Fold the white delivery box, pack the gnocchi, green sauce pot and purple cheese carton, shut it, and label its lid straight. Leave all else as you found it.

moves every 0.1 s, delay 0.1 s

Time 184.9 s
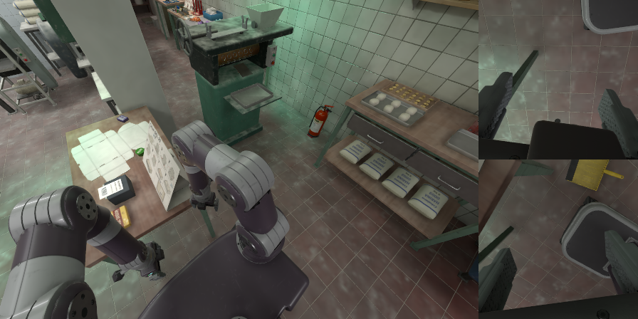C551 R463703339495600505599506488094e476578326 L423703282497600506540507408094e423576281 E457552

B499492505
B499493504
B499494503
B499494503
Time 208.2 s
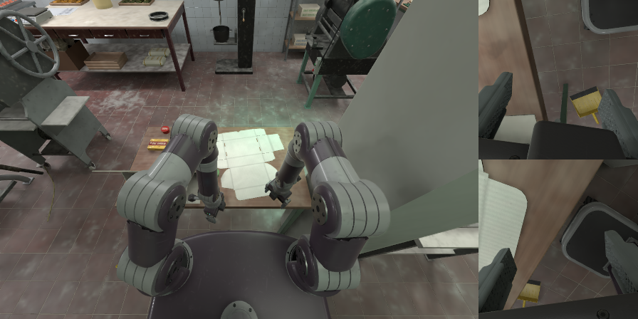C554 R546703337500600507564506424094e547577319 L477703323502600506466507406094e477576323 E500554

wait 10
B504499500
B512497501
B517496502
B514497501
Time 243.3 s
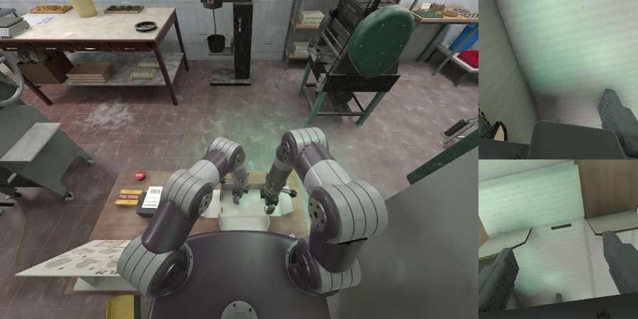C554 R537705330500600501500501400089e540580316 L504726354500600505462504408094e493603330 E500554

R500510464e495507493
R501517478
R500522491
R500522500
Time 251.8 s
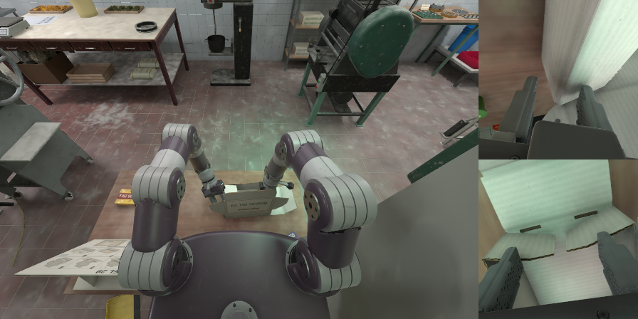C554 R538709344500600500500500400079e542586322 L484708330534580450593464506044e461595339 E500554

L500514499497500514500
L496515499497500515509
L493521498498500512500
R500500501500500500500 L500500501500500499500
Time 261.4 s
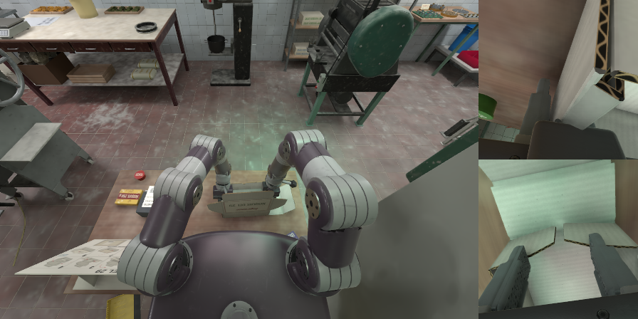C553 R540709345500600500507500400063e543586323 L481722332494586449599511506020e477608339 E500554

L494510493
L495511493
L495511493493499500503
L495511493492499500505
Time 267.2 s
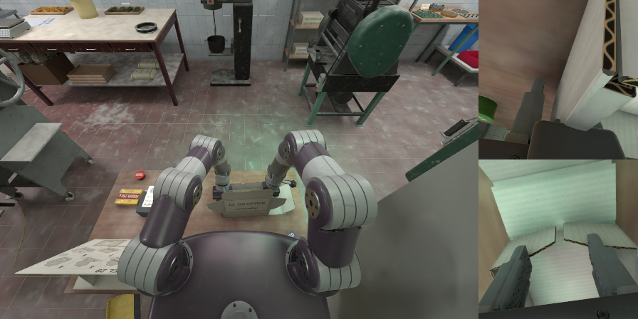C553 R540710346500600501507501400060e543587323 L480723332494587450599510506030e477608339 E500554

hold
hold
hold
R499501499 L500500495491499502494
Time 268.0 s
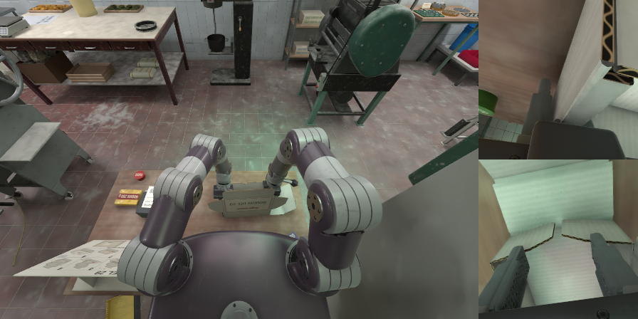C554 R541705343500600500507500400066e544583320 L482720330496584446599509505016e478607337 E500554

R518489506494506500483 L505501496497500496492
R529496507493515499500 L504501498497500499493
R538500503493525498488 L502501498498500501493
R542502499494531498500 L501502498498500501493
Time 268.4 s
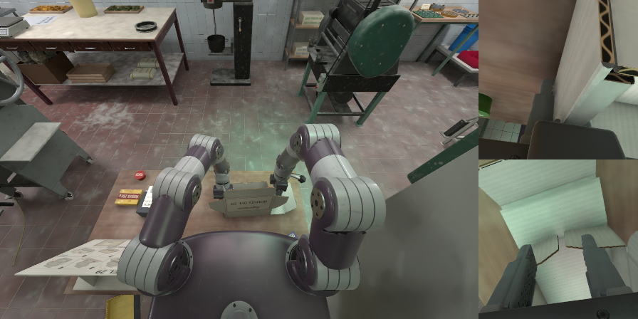C554 R551702346500600491490491401038e550581322 L484721331501584446600502506013e477607338 E500554

R542503496495533498491
R538504495495534498500
R535506493495534499494
R531507491495534500500
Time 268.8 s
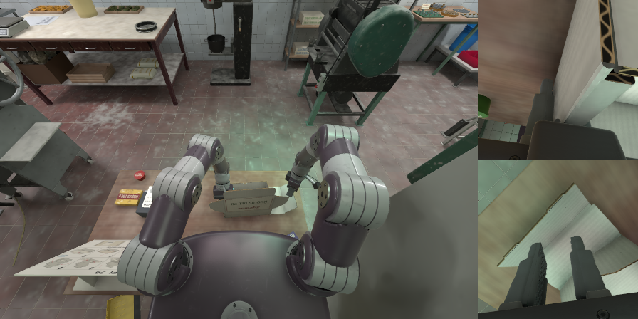C554 R570703344494598483438483423022e566585323 L484721330502584446600502506013e476607338 E500554

R527508489494534500492
R524510488494533501500
R521513488494533501492
R515521487494533502500
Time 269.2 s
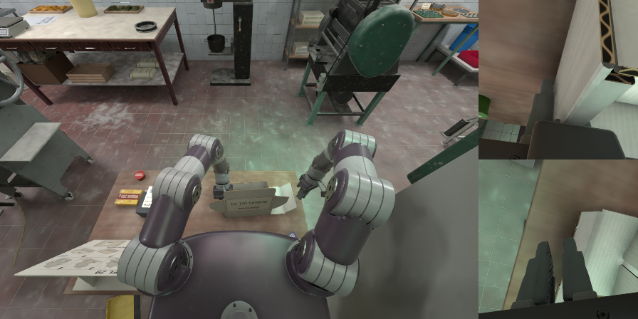C554 R579707340484597480412477459003e575589322 L484721330502584446600502506013e476607338 E500554

R509527488494531503500
R503519492496519502500
hold
R499500499
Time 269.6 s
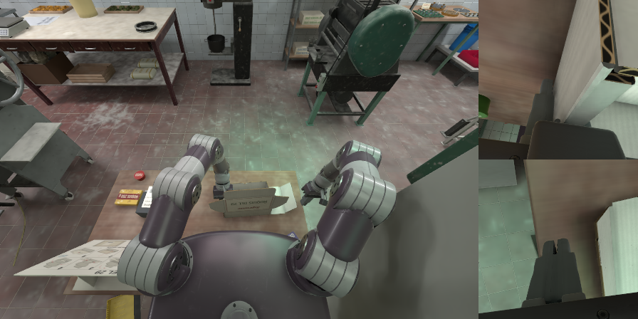C554 R582716336473594481404472495002e583599321 L484721330502584446600502506013e476607338 E500554

hold
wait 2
R499499499
R498499499
hold
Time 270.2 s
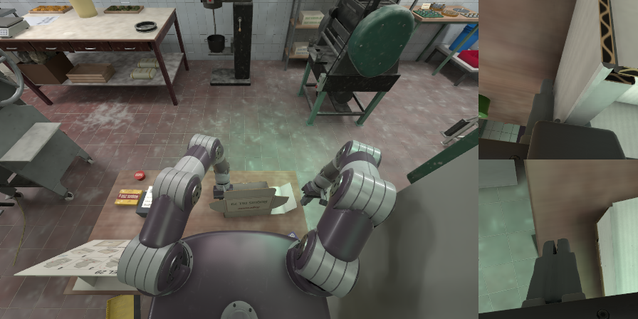C554 R583716336474595481404472494002e584599321 L484721331502584446600502506013e476607338 E500554

hold
hold
R495510502
R489520504
R478518502
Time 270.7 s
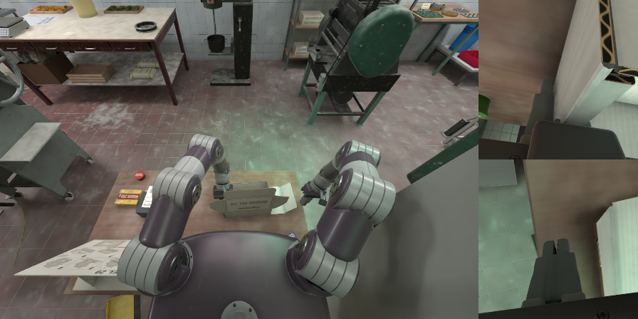C554 R581719337474594481404472494002e582603323 L484721331502584446600502506013e476607338 E500554

R468511499
R463506498
R465502497500500500500
R474496497498499503500
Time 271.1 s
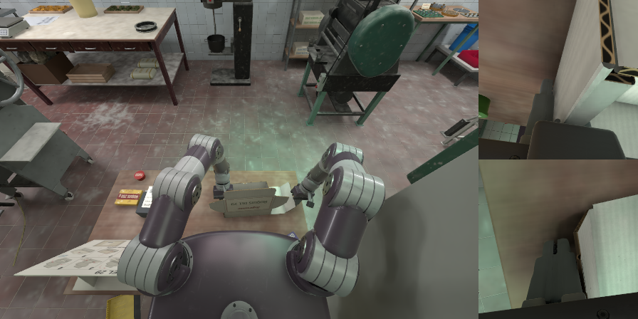C554 R570724337474595481404473494002e576604325 L484721331502584446600502506013e476607338 E500554

R484492498496499506512
R490489498496499505500
R490488496495498504515
R489486496494498504500
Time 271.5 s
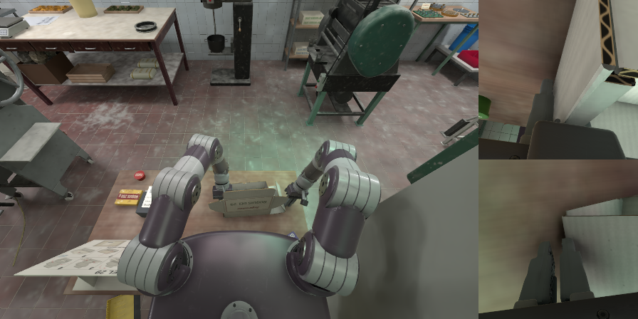C554 R563721337470593477405468494011e572603327 L483721331502585447600502507013e475607338 E500554

R486486496493498504516
R485487496492498503500
R482489496492497503511
R481490496492497502500
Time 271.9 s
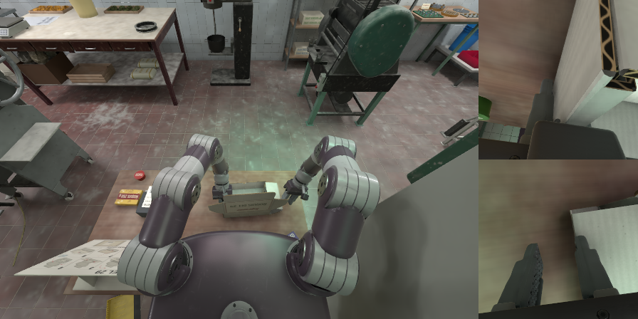C554 R559713337468588466407464494043e569599329 L483721331501585447600502506013e476607338 E500554

R479492496491497500506
R479494496491497500500
R480496497492497499500
R479497496493497499500
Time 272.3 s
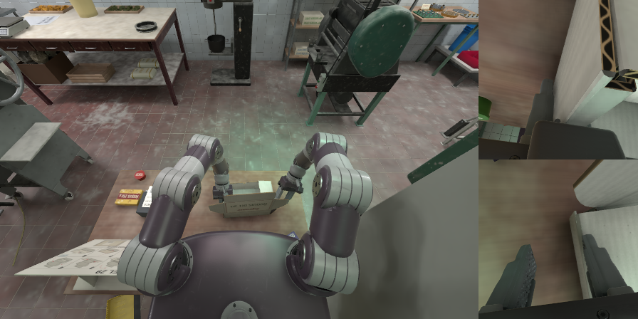C554 R552708336468584455408462494050e565599331 L484721331502585447600502506013e476607338 E500554

R475497496495498499500
R471500496496499500503
R471505496497499499494
R483508498499499494500
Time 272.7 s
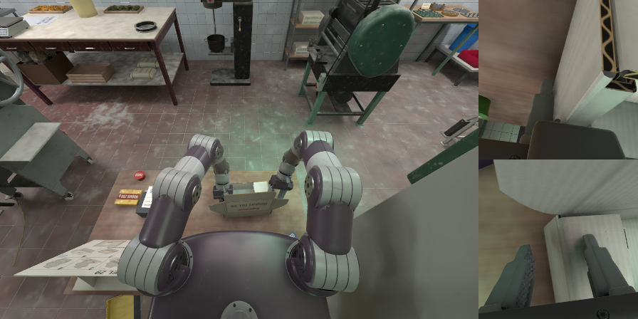C554 R540707335471579447408462495052e554600335 L484721330502584446600502506013e476608338 E500554

R495511499499499489493
R501513499499500486500
R502514499499500485511
R506514498499499490500e491513506 L500499498
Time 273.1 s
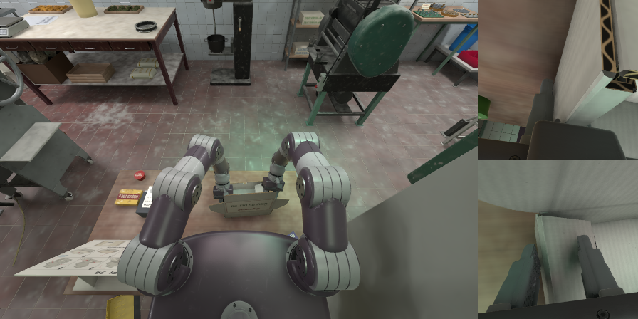C554 R538711335483582445403476494041e549603336 L484721330502584446600502506013e476608338 E500554

R508514498499499495504e499513507
R507513498
R504511498500500499500
R501509499
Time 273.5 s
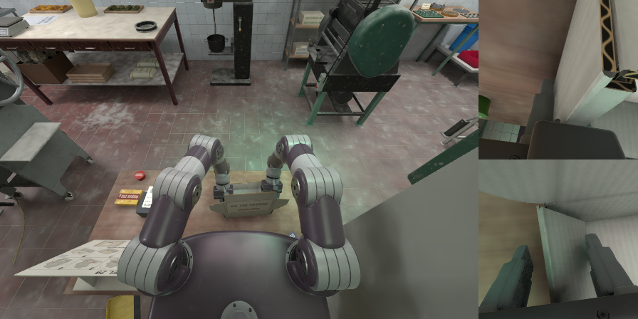C554 R540717334492582443401486494057e547608337 L484721330502584446600502506013e476608338 E500554

R500509499500500499493
R501509499500500498500
R502508498498500496491
R503508498497500494500
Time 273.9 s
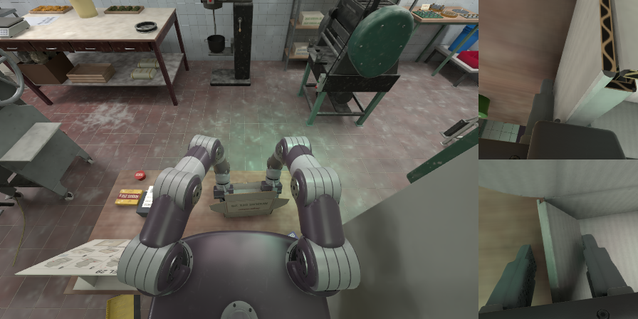C553 R540720336493584446401487493050e547609339 L484721331502584446600502506013e477608339 E500554

R504507498496501493490 L499500499497501501510
R505506497496501492500 L497499500497500501505
R506506497496501492493 L496500502
R507505497495501492500 L496502501498500502500
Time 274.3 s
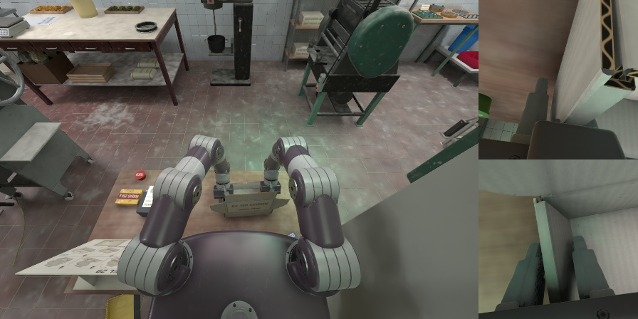C553 R541721336503585448400499493025e543609338 L484721331501584445600503506019e476608339 E500554

R507505497495501493494 L496504499498500503500
R507505497495501493500 L496505499498499504500
R509505497495500493493 L495507498498499504500
R509506497 L496507498
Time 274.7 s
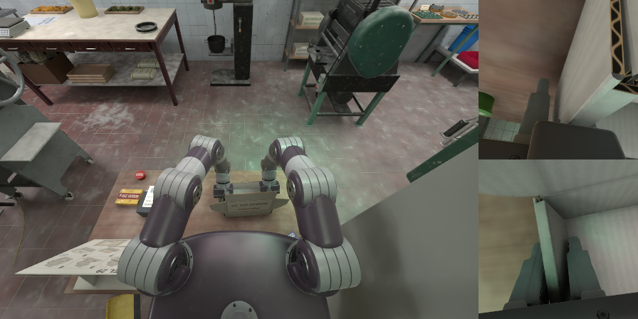C553 R542721337509585448400507494022e541610339 L483721332498584445600506506021e477609339 E500554

R508507497495500496500 L496508498497500502510
R507509497 L496508498496500503504
R506510497495500497507 L496509497
R505510496495500498500
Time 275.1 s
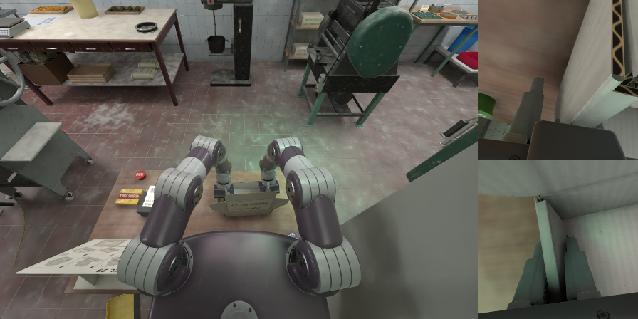C553 R543721337512585449401510494018e541611339 L483722333495585447599509505027e478609340 E500554

R504510496494501499500 L498508497494499501504
R503508496493501500500
hold
hold
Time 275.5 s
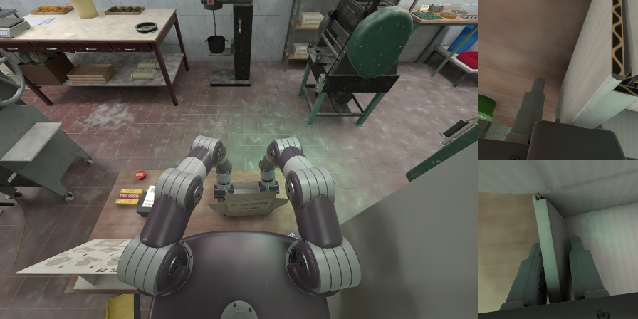C553 R543722338513586450401511493026e540611339 L482722333494586449599510506030e478609340 E500554

R503507495
hold
hold
R502497496492501502504 L500497496493498498500
R501486496492501504514 L501487497493498496510
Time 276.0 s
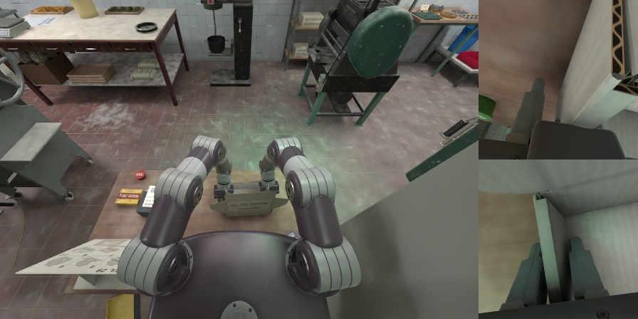C553 R543722337512586450401510493026e540610339 L482722333495586449599510506030e478609339 E500554

R500476497493501504500 L502477498495499495500
R498469497496501504504 L503469498498499495504
R497462501504501505500 L502463501504500496500
R499460507511500505506 L499461507511500497506
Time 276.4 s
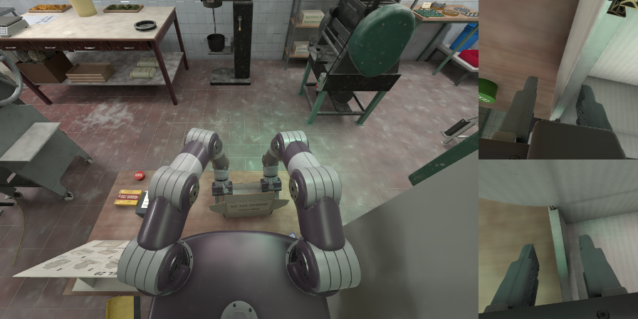C554 R542709335506585448400502493044e542597335 L483709331502585448600502506044e475595336 E500554

R502467517520500504500 L495468515520500499500
R505478523525498503509 L487478522526502501510
R506488522520491504500 L466489519521510500500
R507496518511482504510 L445497514512519499509
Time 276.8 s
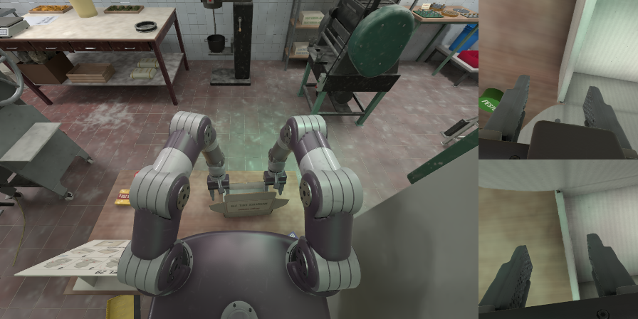C554 R543699344502597474400500490059e544582330 L479699339502597475600499504060e473580331 E500554

R507500517507478503500 L435501512507523498500
R507501517506478502509 L433502511507524498510
R507500515507478503500e504498505 L433502509507525499500e474500499
R508500514507478503509 L434501508507525500510
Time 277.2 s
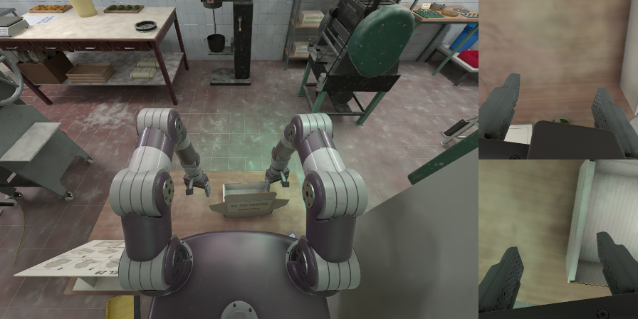C554 R547699351503599486409497459078e547580328 L452700344500599486595496470079e456576330 E500554

R508500513506478503500 L434500509507525499500
R508501511506478503505 L434501509507524499505
R508500508505478502500 L434502508505524500500
R509500504504477501500 L433503505503525501500
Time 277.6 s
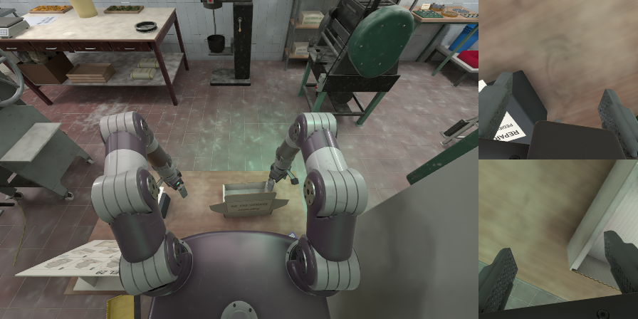C554 R550700357501600496428498431092e550580330 L424701349500600497578498437094e435577328 E500554

R509500498503477501500 L433505501501525503500
R509500493502477501500 L433506499499525505500
R510500490501477501500 L433506497499525506500
R511500489500477500500 L433506497499525506500
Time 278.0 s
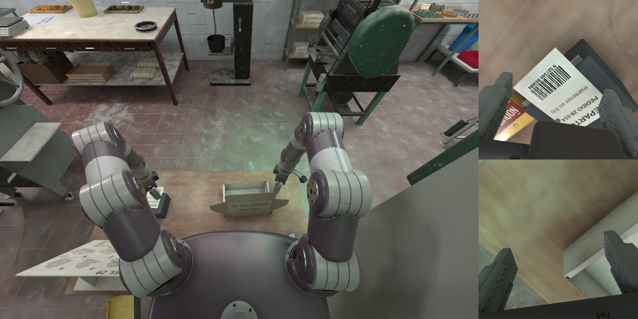C554 R554700356500600500456500410092e553579329 L395703350496600499549501413094e418583324 E500554

R511500488500477500500 L433506497498525506500
R511500487500476500500 L433506497498525506500
R511500487500476499500 L433507498498526506500
R510500489500479499500 L438506497498524506500
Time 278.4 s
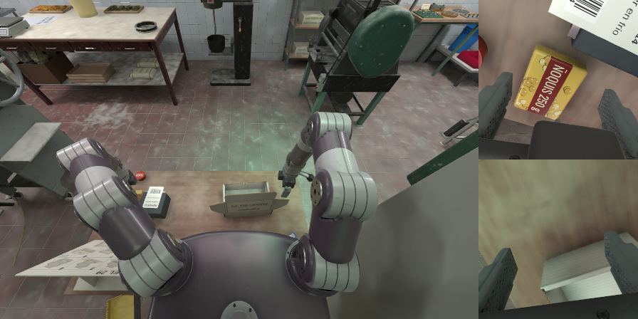C554 R559700351500600500491500400092e557578327 L366706350489599500513501401094e404592319 E500554

R506500492499487500500 L462503497499515504500
R503500497 L487500499
L499499499
hold
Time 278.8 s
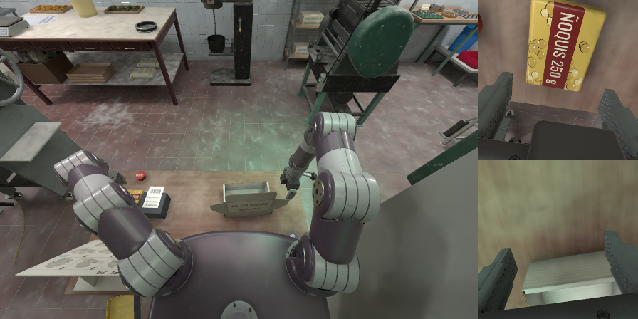C554 R561701349500600499507499400092e559577327 L353707350485599501495500400094e398601316 E500554

hold
hold
L500500499
R502499498
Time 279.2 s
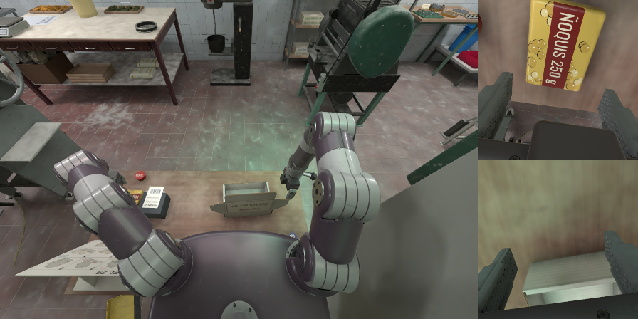C554 R561701349500600499507499400092e559577327 L353708350485599501495500400094e398601316 E500554

hold
hold
hold
hold
L511512499
